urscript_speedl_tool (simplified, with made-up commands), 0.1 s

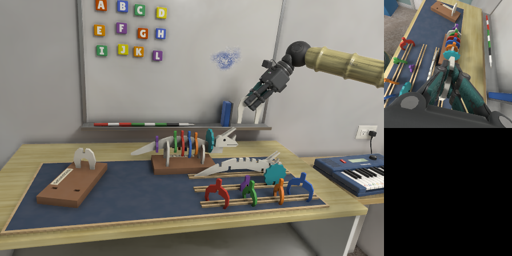R 228 218 959, -63 77 -11, -17 0 98, 8. Base. Camera 485, 3 33 94, 100 -8 0

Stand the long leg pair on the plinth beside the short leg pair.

speedl(in_tool([0.168, -0.069, 0.141, -0.08, 0.01, 0.10]), a=5)
rq_move(255)
set_base([0.000, 0.000, 0.00])
